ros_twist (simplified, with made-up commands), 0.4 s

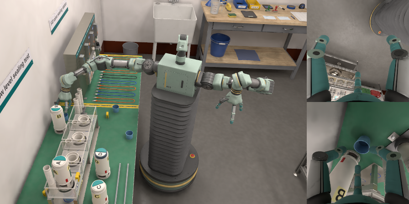R 397 -750 92, 33 -6 -94, -31 94 -17, 64, tips 0 -40 147, 35 20 147, -35 20 147. L 304 398 390, 0 0 -100, -26 -97 0, 142, tips 0 82 147, 71 -41 147, -71 -41 147. Base. Camera 1635 355 1447, -74 -24 -63, -35 94 5

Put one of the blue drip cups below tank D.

right_twist: {linear: {x: 0.000, y: -0.001, z: -0.015}, angular: {x: 0.00, y: 0.00, z: 0.01}}
right_gripper: {position: 0.065}
right_thumb: {thumb_x: 0.000, thumb_y: 0.000, thumb_z: 0.000}
right_index: {index_x: 0.000, index_y: 0.000, index_z: 0.000}
right_middle: {middle_x: 0.000, middle_y: 0.000, middle_z: 0.000}
left_twist: {linear: {x: 0.000, y: 0.000, z: 0.000}, angular: {x: 0.00, y: 0.00, z: 0.00}}
left_gripper: {position: 0.142}
left_thumb: {thumb_x: 0.000, thumb_y: 0.000, thumb_z: 0.000}
left_index: {index_x: 0.000, index_y: 0.000, index_z: 0.000}
left_middle: {middle_x: 0.000, middle_y: 0.000, middle_z: 0.000}
cmd_vel: {linear: {x: 0.000, y: 0.000}, angular: {z: 0.000}}
